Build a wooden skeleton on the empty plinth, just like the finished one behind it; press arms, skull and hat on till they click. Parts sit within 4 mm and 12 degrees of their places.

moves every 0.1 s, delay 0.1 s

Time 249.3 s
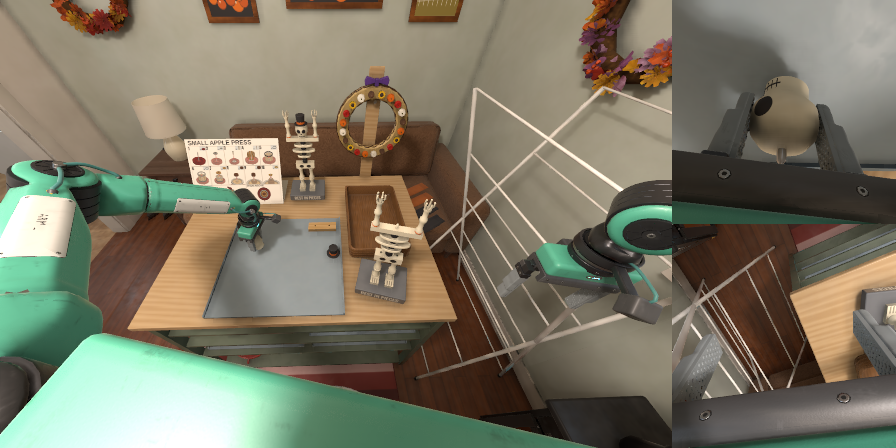C547 R597599295500600499402500518110e652505231 L424668378490600501485500401049e380560321 E511547

L497502501503500518500
L498504501503500517500e522505514
L498506500503500516500e518512510
L499510500502500511500
L499513499501500506500
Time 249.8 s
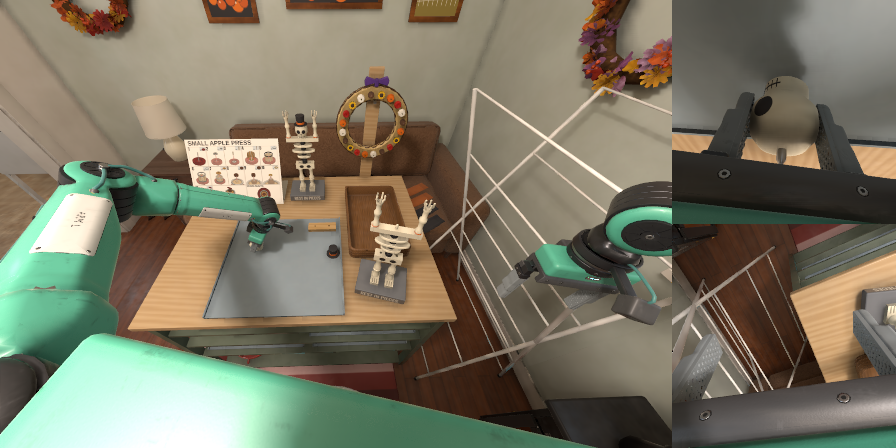C547 R597599295500600499402500518110e651505231 L423670379457590507485500401049e390564328 E511547

L499512499
L499509499
L500505499
hold
hold
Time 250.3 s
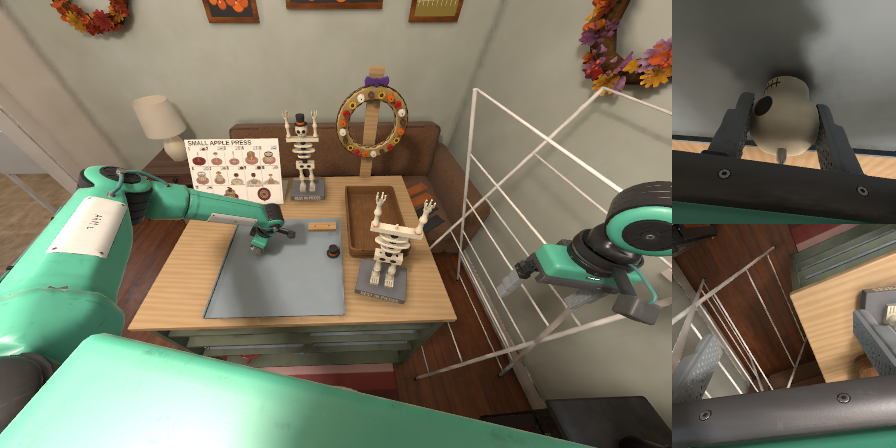C547 R597599295500600499402500518110e652505231 L423675379454589507485500401049e394568329 E511547

hold
L499500500500500500515
hold
hold
L500501499
hold
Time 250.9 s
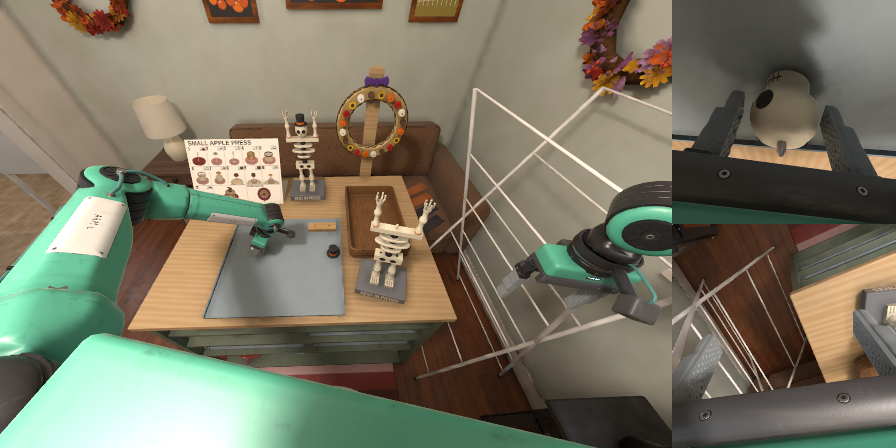C547 R597599295500600499402500518110e652505231 L423675379454589507485500401064e394568329 E511547

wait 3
L501489499
L503477498
L504467498500499499500
L504465498500497497500
L502474498499495493500
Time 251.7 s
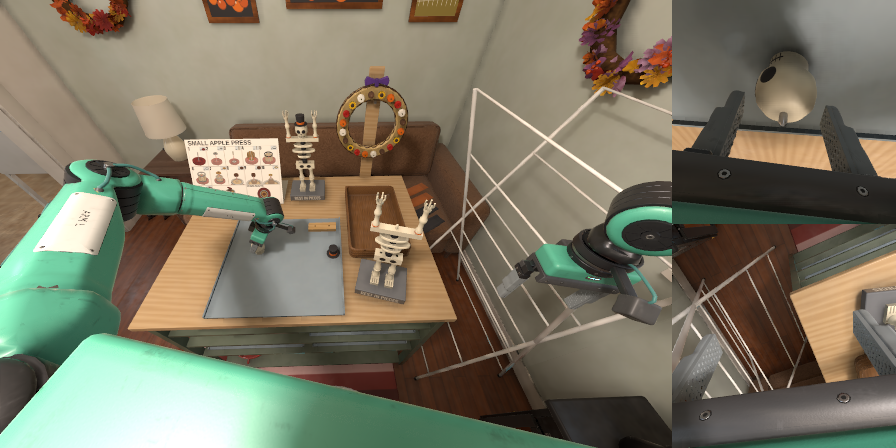C547 R597599295500600499402500518110e652505231 L424666379454589507485500401064e391563328 E511547

L501486498499493488500
L499494499499491486500
L499498499499490486503
L500501499499491485500
L500501499500491485500
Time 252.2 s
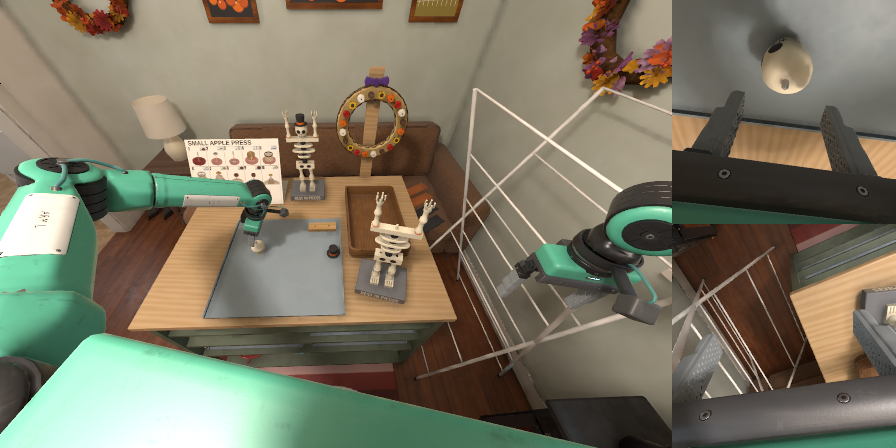C547 R597599295500600499402500518110e652505231 L425658378473596501499500400067e382560322 E511547

L499502499501491486500
L499502499501492487500
L499502500501494490500
L500502500501496493500e495498496
hold
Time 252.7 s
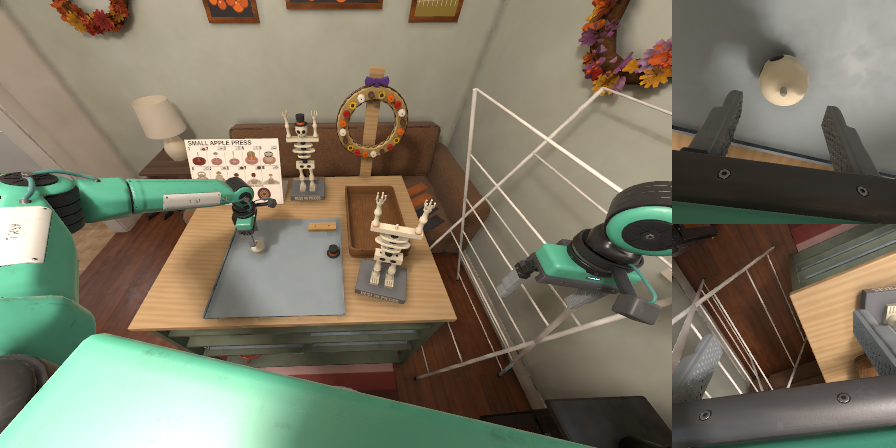C547 R597599295500600499402500518110e652505231 L424658379497600499514500401067e374562316 E511547

hold
hold
hold
L501512499
L501524499
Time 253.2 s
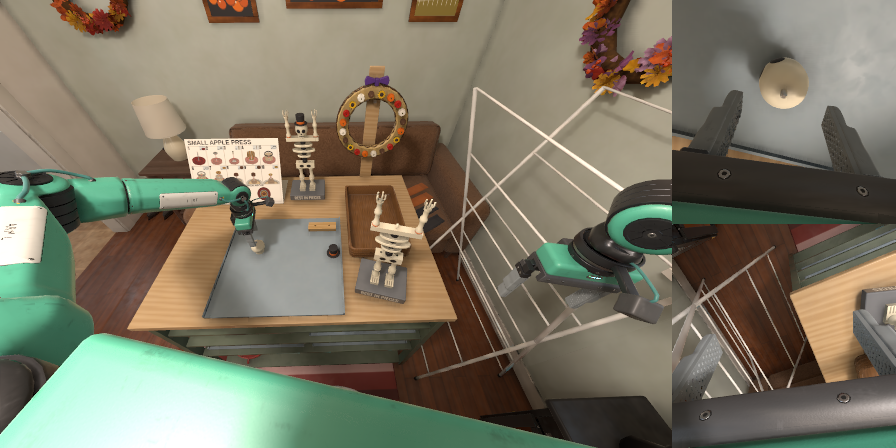C547 R597599295500600499402500518110e652505231 L424658379500600500516500401067e374561315 E511547

L501530499
L501529500
L501523499501500500500
L500516499
L500508499
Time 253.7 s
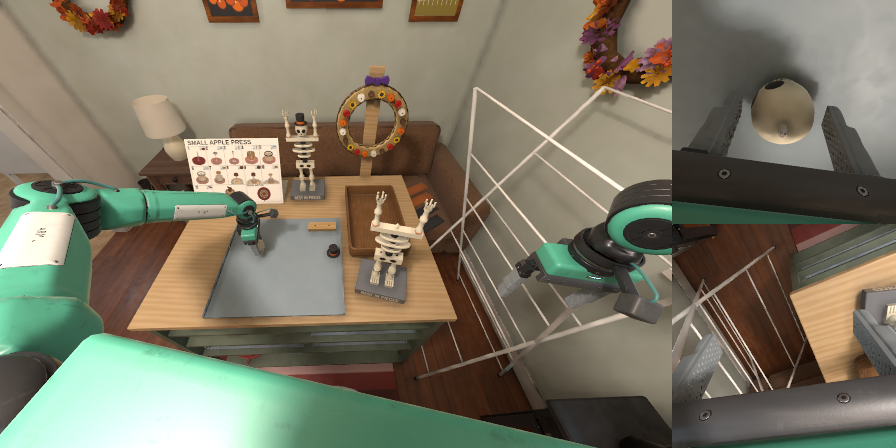C547 R597599295500600499402500518110e652505231 L425671379500600500516500401067e377567318 E511547

hold
L500501499
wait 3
L500500499500500500472
hold
hold
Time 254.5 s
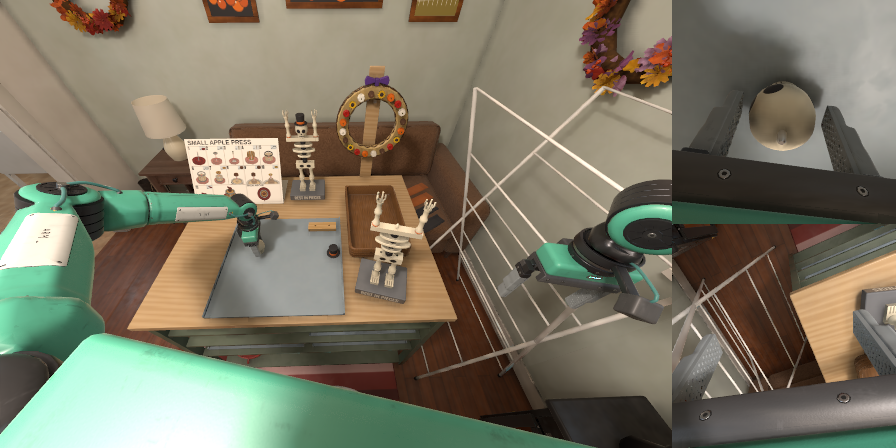C547 R597599295500600499402500518110e652505231 L425674379500600500516500401057e378568318 E511547

L500501499
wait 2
L501494499
L502481499500501500500
L508471498500506500500
L517469495500512500500
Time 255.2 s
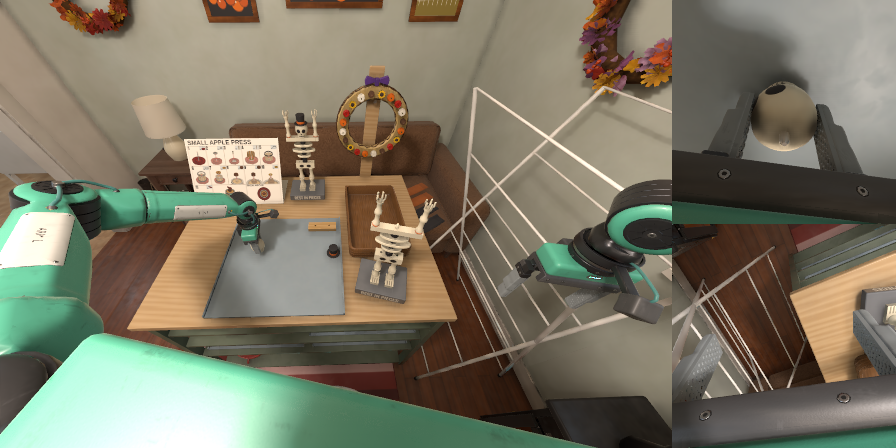C547 R597599295500600499402500518110e652505231 L425672379500600500516500401049e377567317 E511547

L524470493500517500500
L526471493500518500500e504484505
L526472493499518500500e507484507
L526473492499518500500
L526473492500518500500
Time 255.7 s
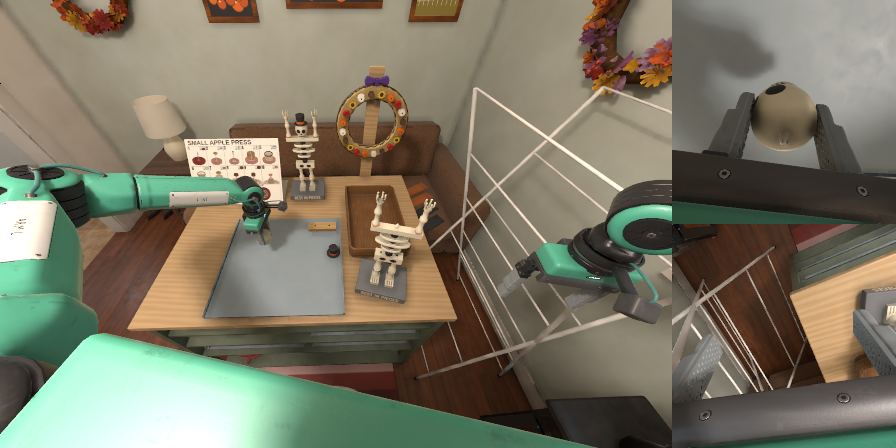C547 R597599295500600499402500518110e652505231 L437654376500600500486500401049e377559319 E511547

L526472493500519500500
L527471493500519500500
L527472493500518500500
L526473493500518500500
L526473493500518500500
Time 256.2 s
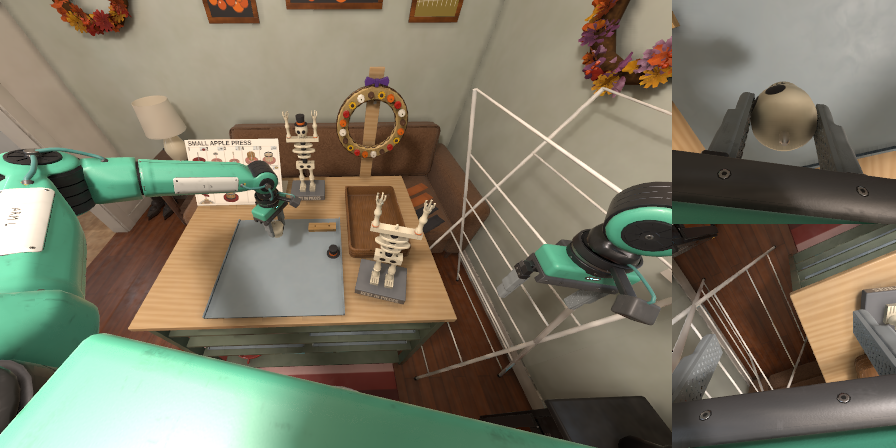C547 R597599295500600499402500518110e652505231 L452639373500600501452501412049e381554322 E511547

L526472492500518500500e514484509
L526472492499518500500e515483509
L525472493500518500500
L526472493500519500500
L526472492500519500500
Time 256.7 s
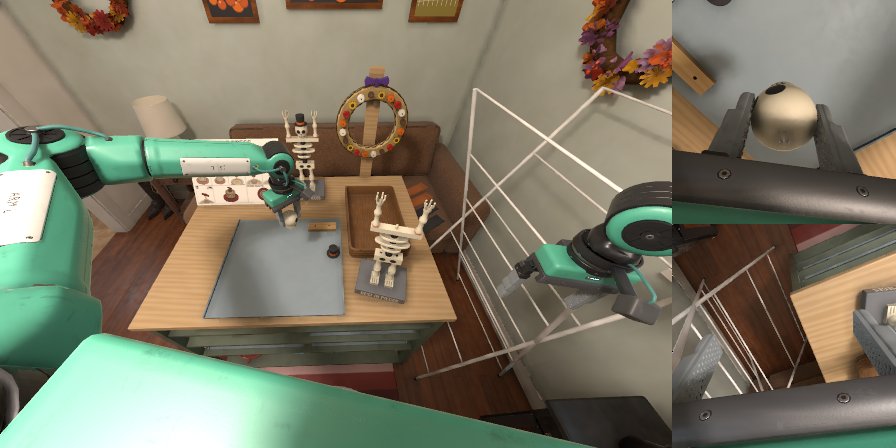C547 R597599295500600499402500518110e652505231 L466623369500600500425501433049e387546326 E511547

L526472492500518500500
L526472493500518500500
L526472493500518500500
L526472493500518500500
L525473492500518500500e521483507
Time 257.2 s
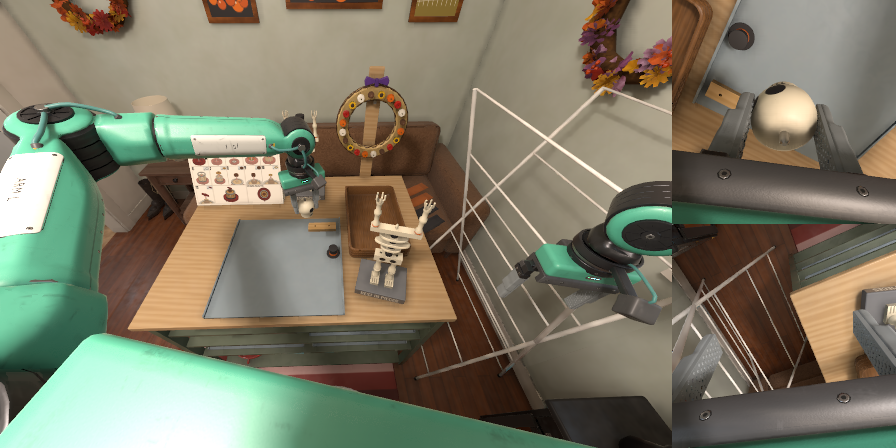C547 R597599295500600499402500518110e652505231 L479609366500600501408500460049e396540330 E511547

L526473492500518500500
L526472492500518500500
L526472493500518500500
L525472493500519500500
L525473492500518500500
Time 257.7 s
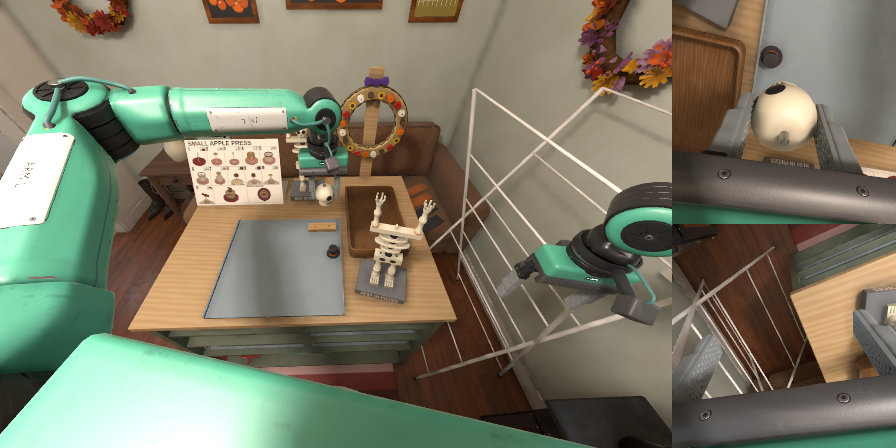C547 R597599295500600499402500518110e651505231 L495592363500600501400500497049e407533334 E511547

L525472492500518500500
L525472492500518500500
L526472493500519500500e527484502
L525472492500519500500
L524473492500518500500
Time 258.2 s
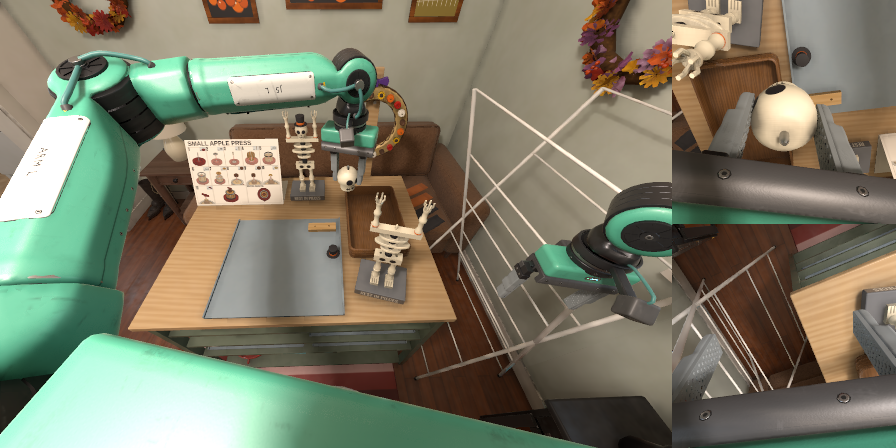C547 R597599295500600499402500518110e651505231 L509577360500600500405500532049e420526336 E511547

L524473492500518500500
L525473493500518500500
L525473493500518500500
L524475492501518500500
L525478492501518500500
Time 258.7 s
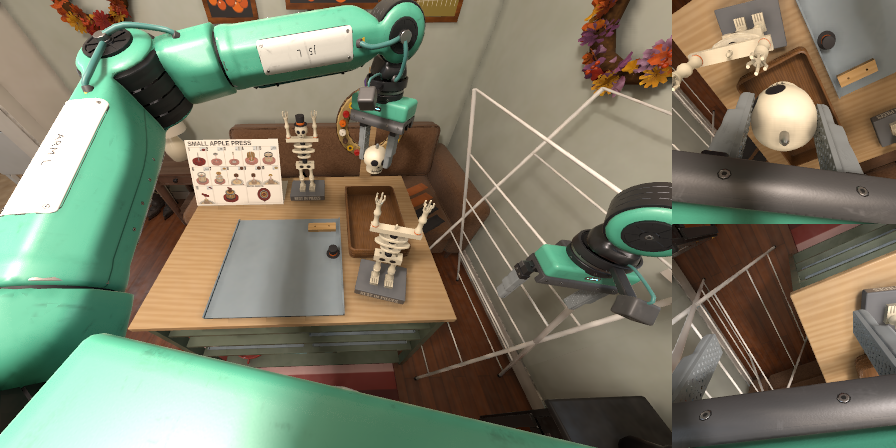C547 R597599295500600499402500518110e651505231 L523562356500600500422500563049e434520336 E511547

L524483492500518500500
L524493493500518500500e527495497
L523506493500517499500e524500499
L519519494500514499500
L511530496500509500500
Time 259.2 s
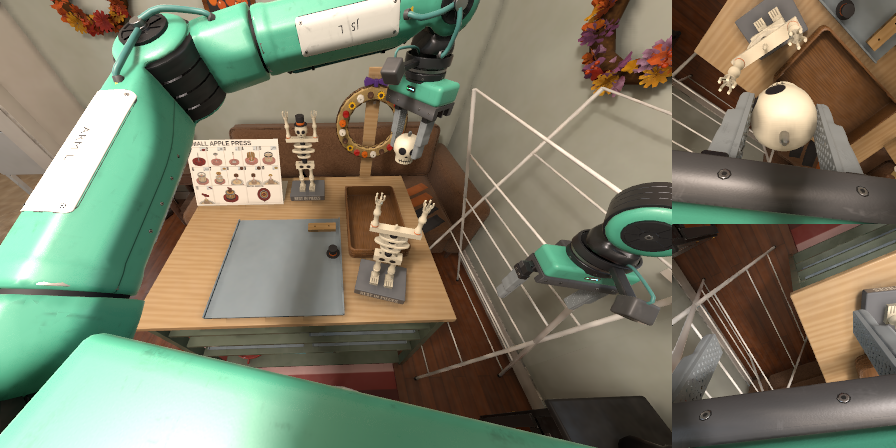C547 R597600295500600499402500518110e651505231 L537555353500600500448500585049e448518335 E511547

L505536498500505500500
L501538499
L499538499501501500500
L498537499
L498539499
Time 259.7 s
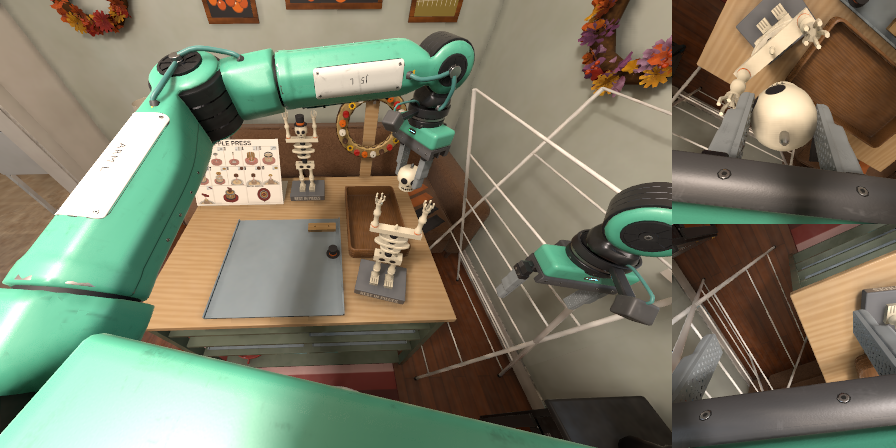C547 R597600295500600499402500518110e651505231 L541574352500600500456500590049e450527338 E511547

L499538499
L498535499e500514503
L498528500e501511502
L498517499e501506501
L499508499
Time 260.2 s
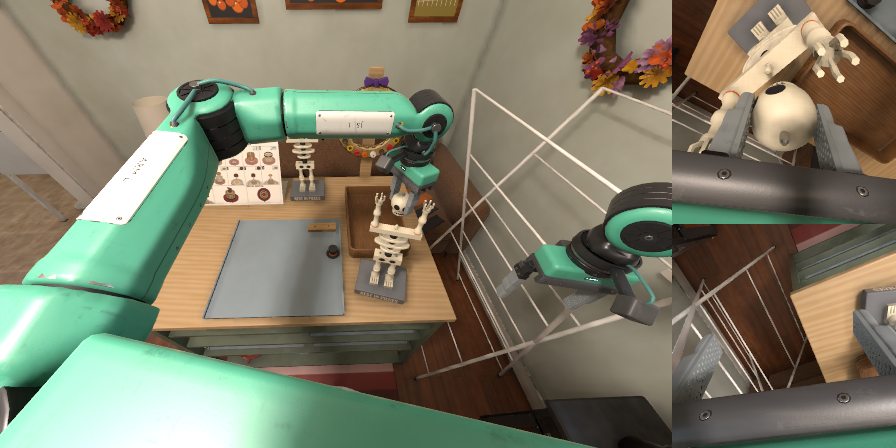C547 R597600295500600499402500518110e651505231 L541593352500600500456499590049e450536340 E511547

hold
hold
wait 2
L498500499
L497500499
L497499499
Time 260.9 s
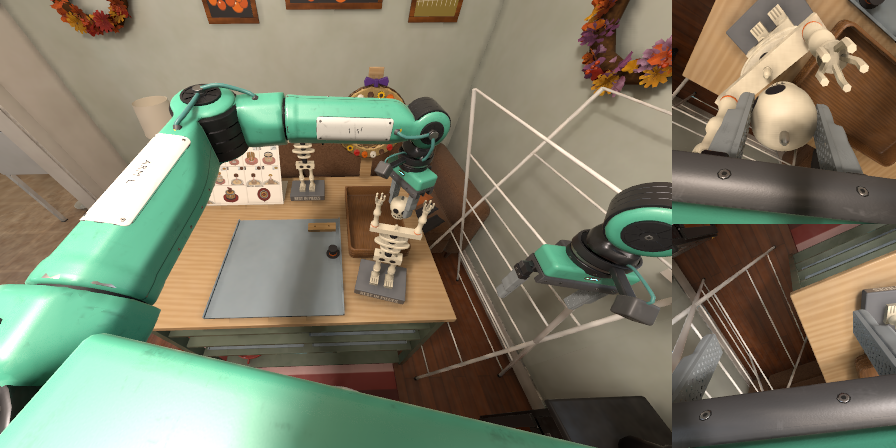C547 R597600295500600499402500518110e651505231 L541595352500600500456499590049e450537341 E511547

hold
hold
hold
L497503489
L496505481
L496505484
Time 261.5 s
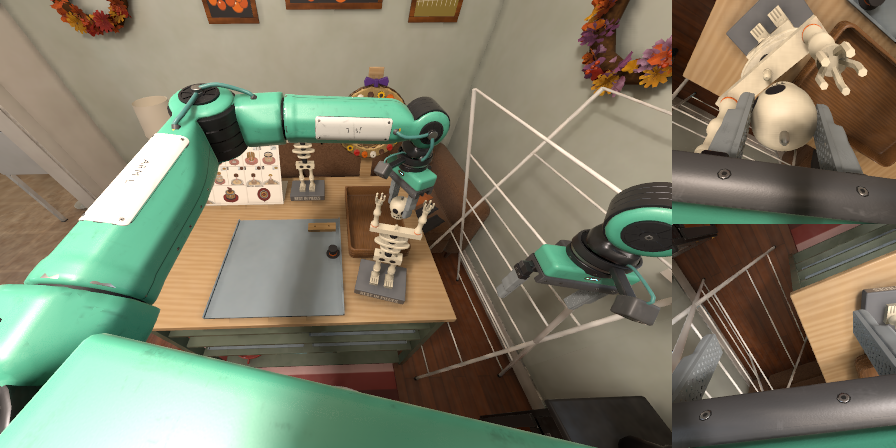C547 R597600295500600499402500518110e651505231 L541594352500600501456499590049e449537341 E511547

L497505492
L499506497499500500500
L499508499
L499509499
L498509499
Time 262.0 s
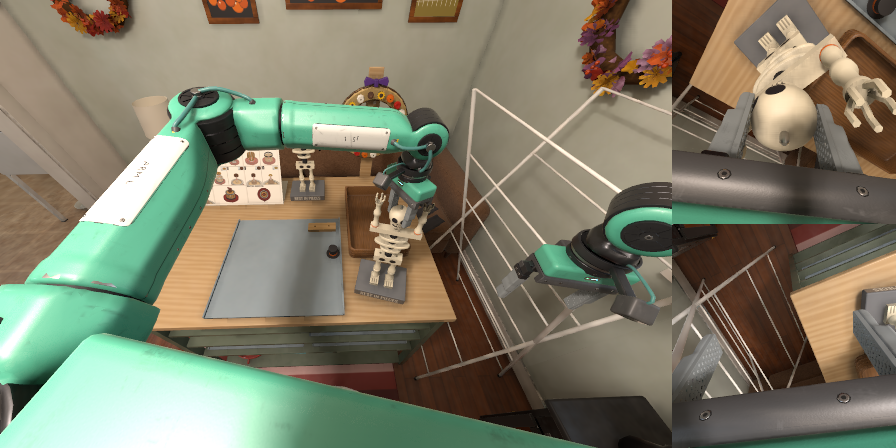C547 R597600295500600499402500518110e651505231 L540598347500600500456500590049e448538341 E511547

L498506499
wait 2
L499500499
hold
L499502499
L499505499
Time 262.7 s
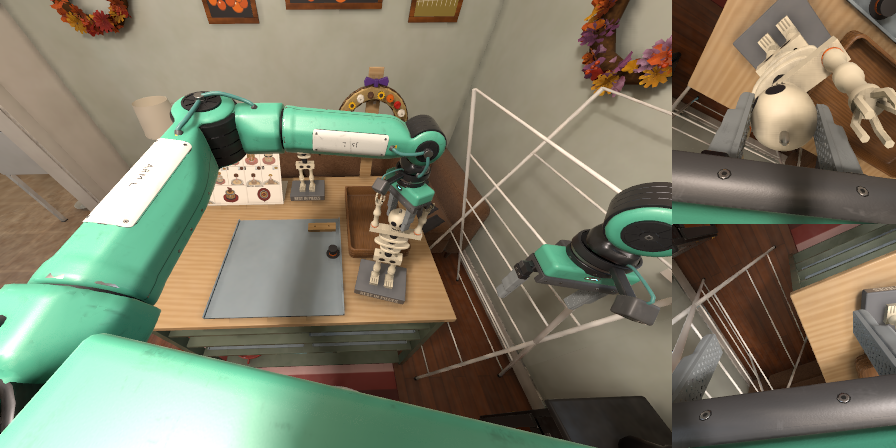C547 R597600295500600499402500518110e651505231 L540600347500600500456500590049e448540341 E511547

L498506499
L498506499
L498508499
L499510499
L499511499
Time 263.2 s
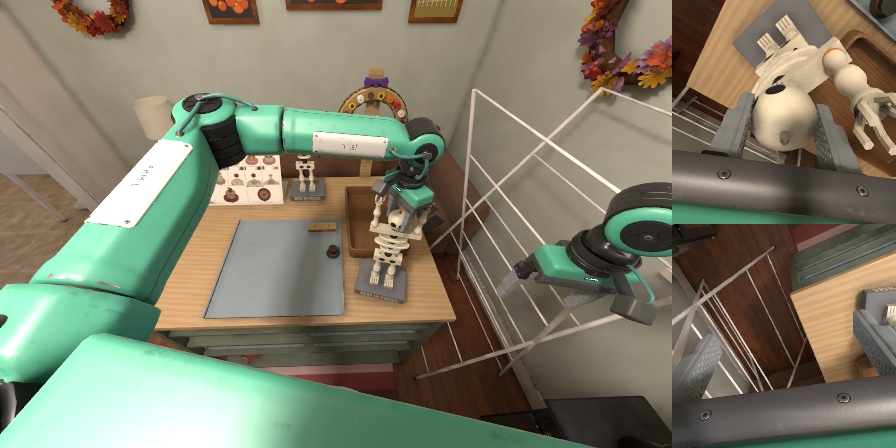C547 R597600295500600500402500518110e651505232 L540601347500600501456500590049e448541342 E511547

L498510499
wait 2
L498506499
L498501499
L498498499
L498496498
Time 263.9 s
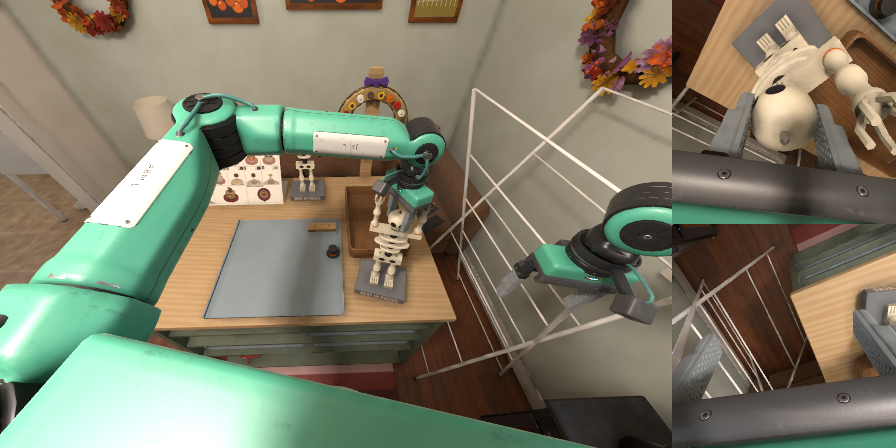C547 R597600295500600499402500518110e651505232 L540601347500600500456500590049e448540341 E511547

hold
hold
hold
L499499499
L499500499
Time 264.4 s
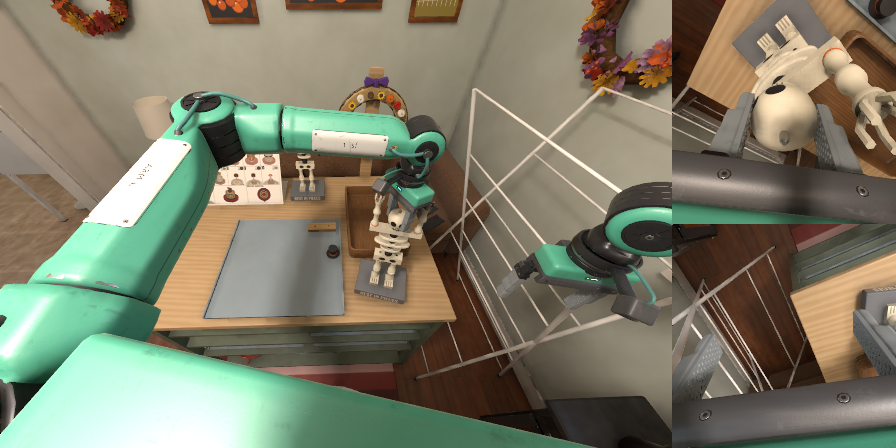C547 R597599295500600499402500518110e651505231 L540600347500600500456500590049e448540341 E511547

L499502499
L499504499
L498503499
L498502499500500499514
hold
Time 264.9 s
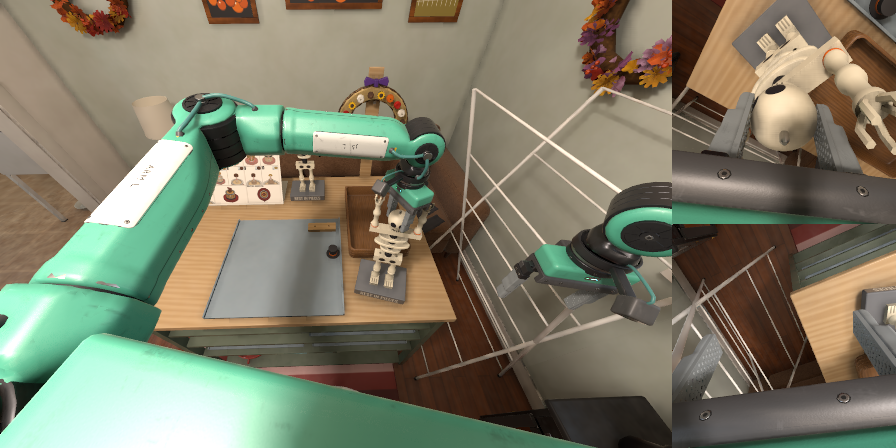C547 R597600295500600499402500518110e651505231 L540601347500600500456500590049e448540341 E511547

L499501499500500500500
hold
hold
hold
hold
L498487499
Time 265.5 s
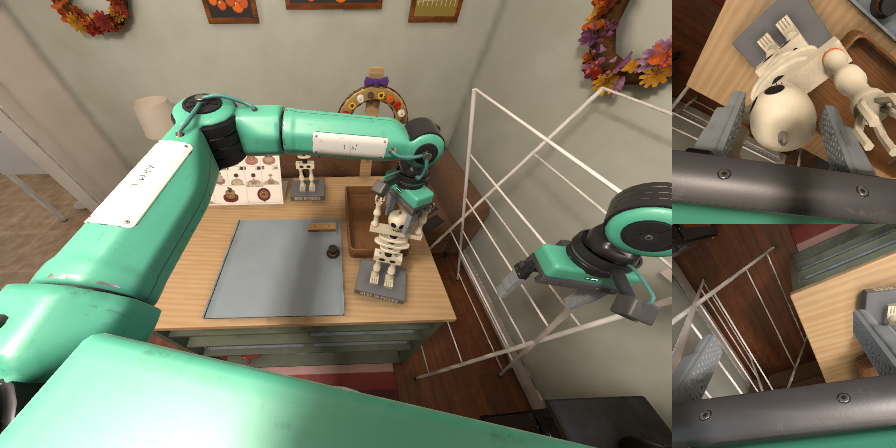C547 R597600295500600499402500518110e651505231 L540601347500600500456500590063e448541341 E511547

L498472499
L499462498
L499458498e502476495
L499455499500498500500e502472493
L499454499500495500500
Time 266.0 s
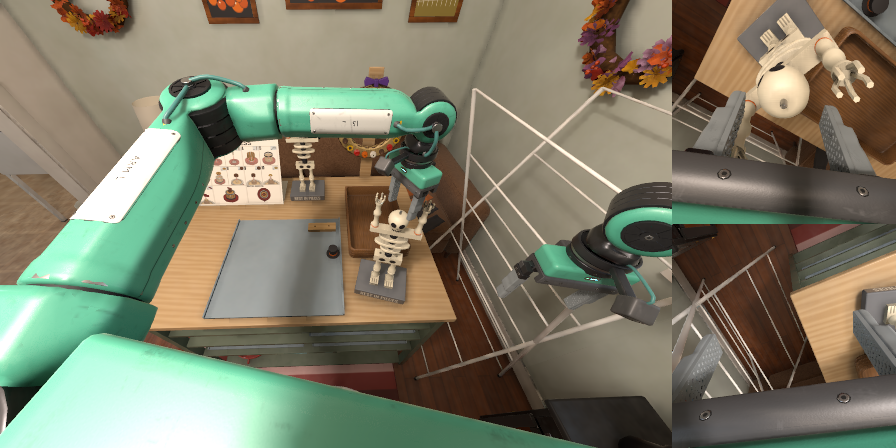C547 R597600295500600499402500518110e651505231 L540586347500600500456500590063e448533340 E511547

L498454498500490500500
L497455499500485500500
L494468503500483500500
L489483506500482500500
L484497511500481500500
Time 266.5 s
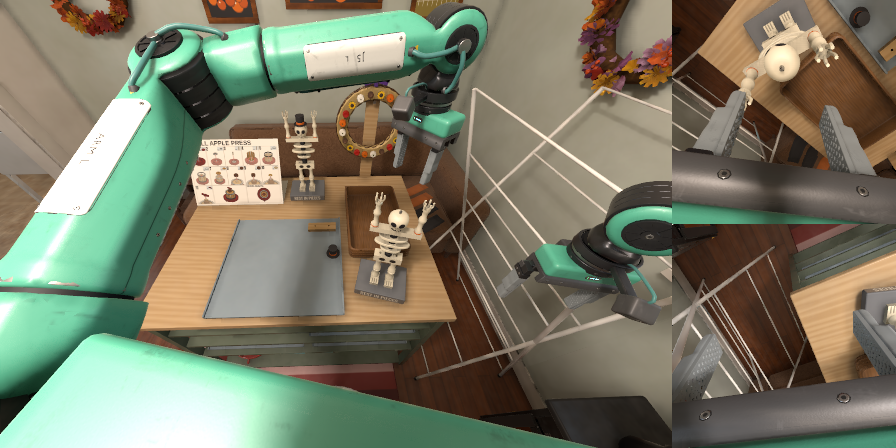C547 R597599295500600499402500518110e651505231 L539563347500600500438500579063e448520336 E511547

L480506513500481499500
L478512515500481499500
L476516516500481500500e482502501
L475520517500481500500
L475522517500482500489
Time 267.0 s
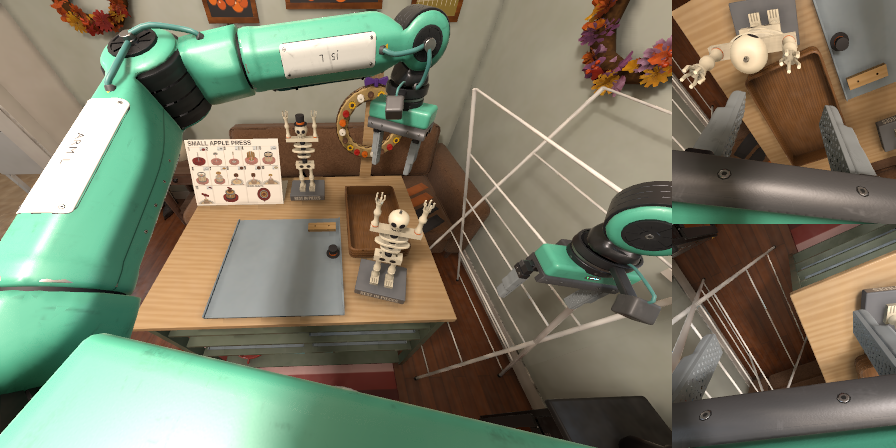C547 R597599295500600499402500518110e651505231 L529566355500600500415500552063e439520336 E511547

L474524518500482500500
L473525519500481500500
L473525519500481500500
L473526518501481500500
L475526516501481500500
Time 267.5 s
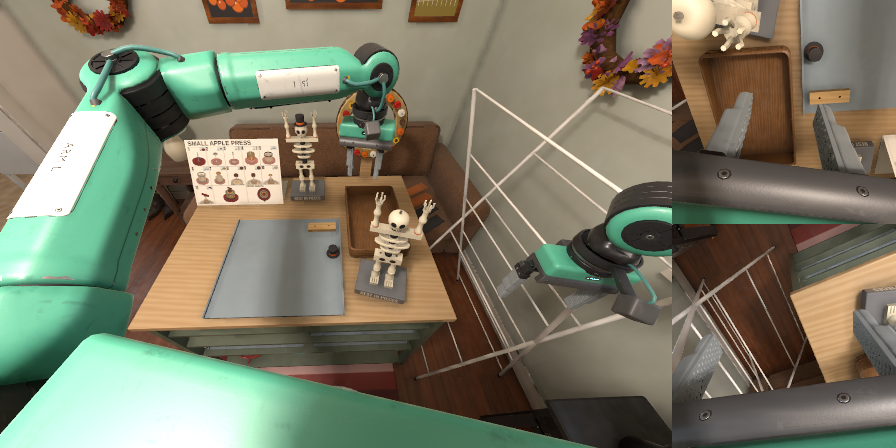C547 R597599295500600499402500518110e651505231 L516579365500600500402500519052e427526337 E511547

L477528515500481500500
L480530514500482500500e489509500
L482530513500482500500
L484531511501481500500
L486533509501481499500
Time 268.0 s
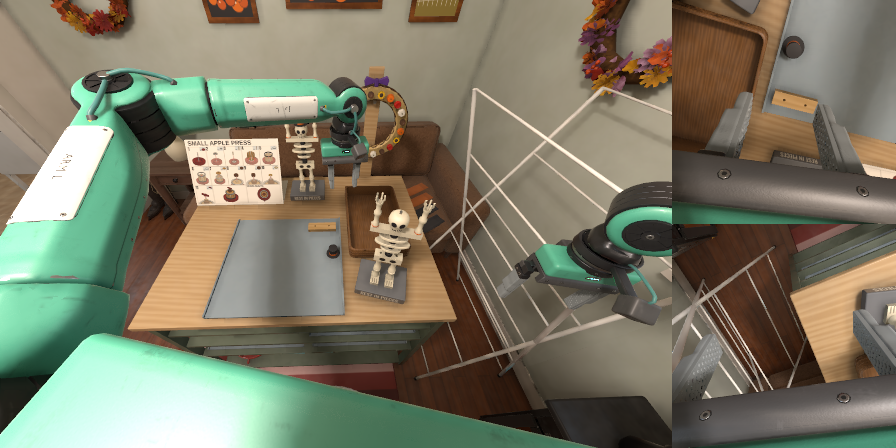C547 R597599295500600499402500518110e651505231 L504594373500600500401500483052e420533338 E511547

L487534507500481499500
L489536506500481500500
L492536505501482500500
L495537503500482500500
L497539501500481500500e505514503
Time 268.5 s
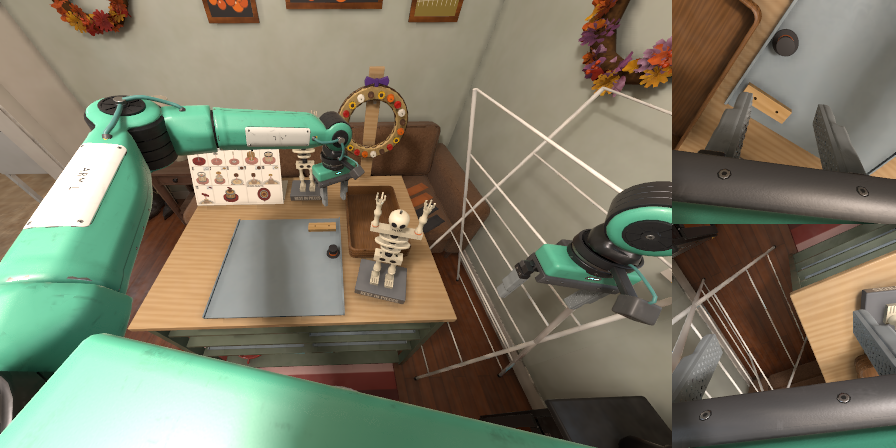C547 R597599295500600499402500518110e651505231 L499612377500600500413500450052e417541338 E511547

L498540500501481500500
L498541499501481499500
L499541499500482499500
L499540500500482500500
L499540499501481500500
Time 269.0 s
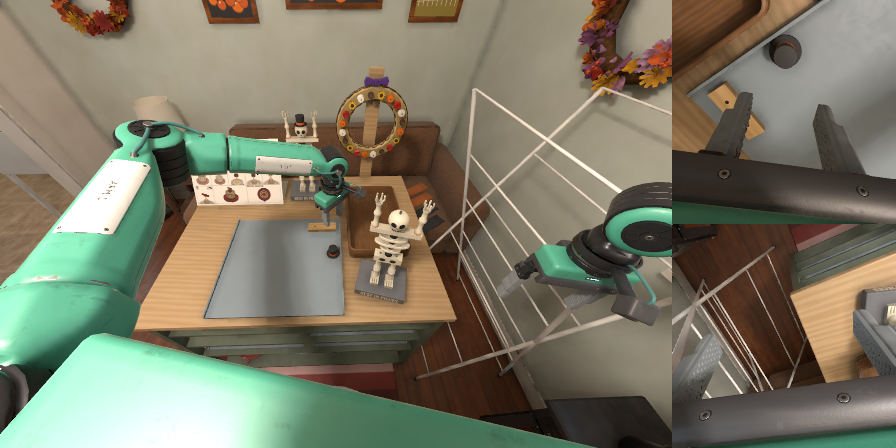C547 R597600295500600499402500518110e651505231 L498632378500600500434500425052e419552340 E511547

L499542499501481500500
L499541499500482499500
L499540500500482499500e508518500
L499538499501482500500
L500529499501486500500
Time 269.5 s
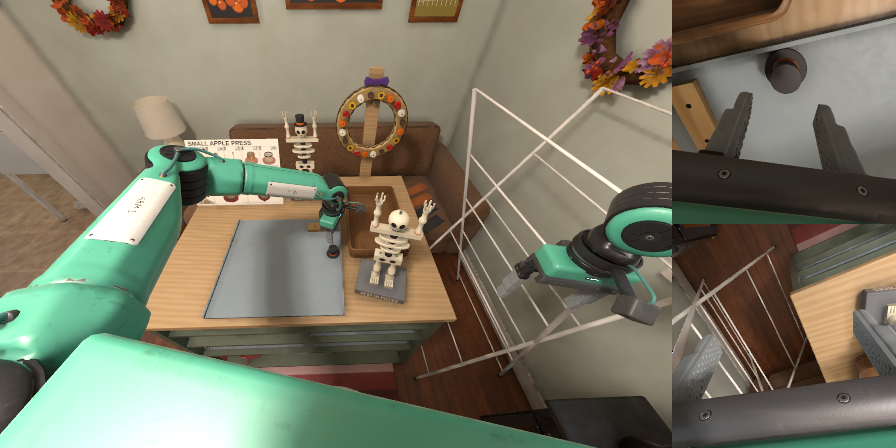C547 R597599295500600499402500518110e651505231 L498656378500600499468500405052e423563340 E511547

L499520499500491500500
L499510500500496499500
L499504499
hold
hold
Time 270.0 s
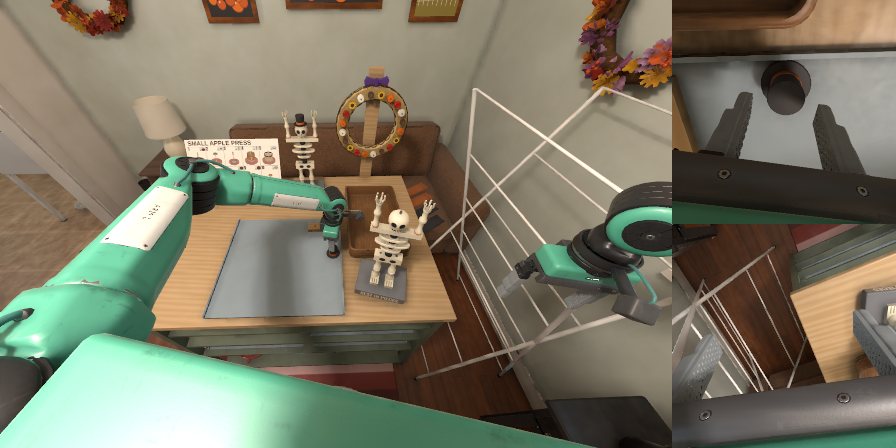C547 R597599295500600499402500518110e651505231 L498666378500600500482500402052e425569340 E511547

hold
hold
hold
L500500499
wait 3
L499511499
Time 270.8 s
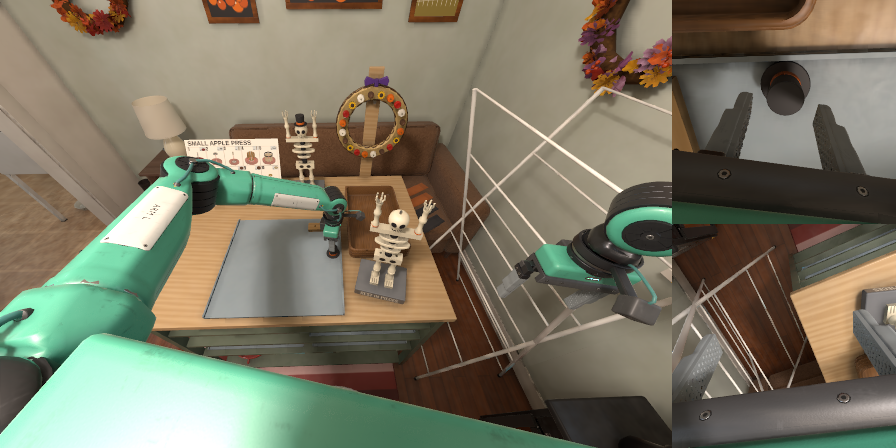C547 R597599295500600499402500518110e651505231 L498665378500600500482500402052e425569340 E511547

L498522498
L498526498
L499524499
L499520499501500500500
L499515499
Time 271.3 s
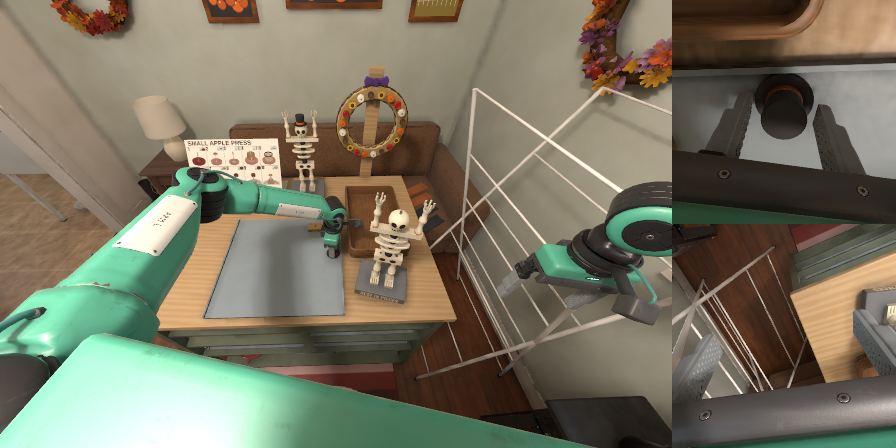C547 R597599295500600499402500518110e651505231 L498675377500600500482500402052e428574339 E511547

L499507499
L499503499
L499501499
hold
L499500499500500500472
hold
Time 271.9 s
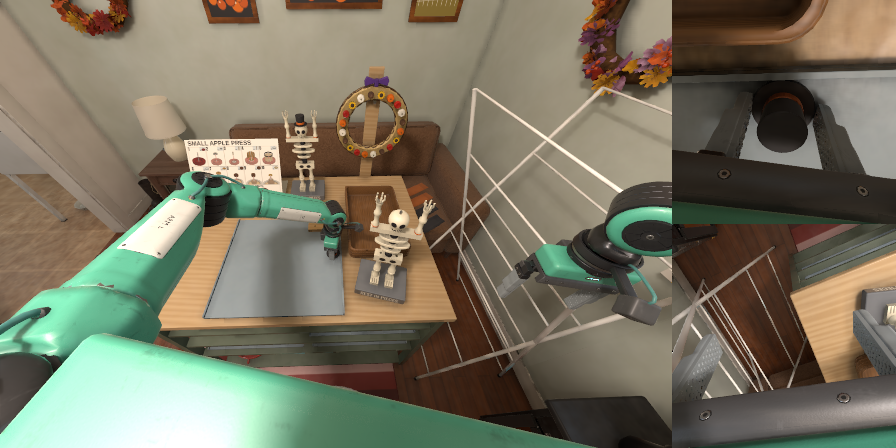C547 R597599295500600499402500518110e651505231 L498679377500600500482500402052e429577339 E511547

hold
L500501499
hold
hold
L499498500
L499487500
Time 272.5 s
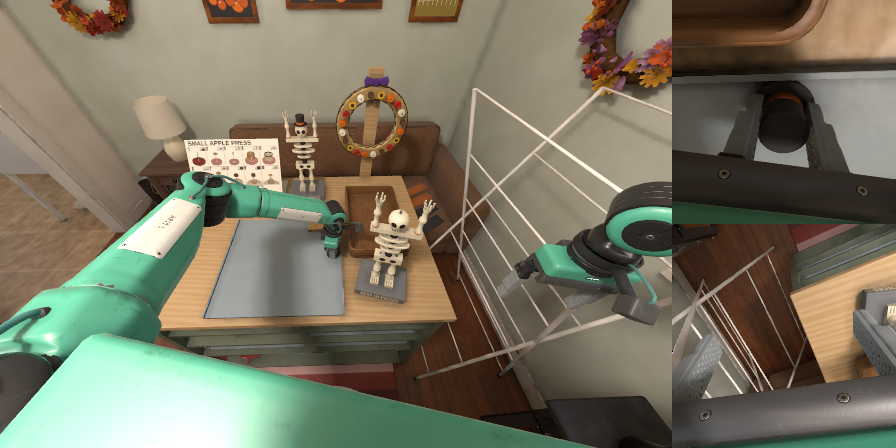C547 R597599295500600499402500518110e651505231 L498679377500600500482500402034e429577339 E511547

L499473499500499500500
L499459498500498500500
L498450499500498500500e488466503
L499447499500498500500
L499446499499498500500
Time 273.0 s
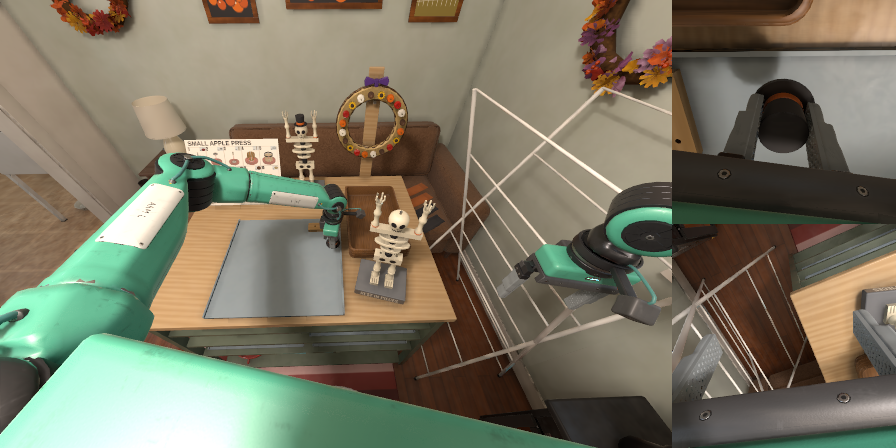C547 R597599295500600499402500518110e651505231 L498662377500600501484501401034e424567340 E511547

L499447499499498500500
L499445499500498500500
L499446498500498500500
L500445498500497500500e494469497
L500446498e498468497
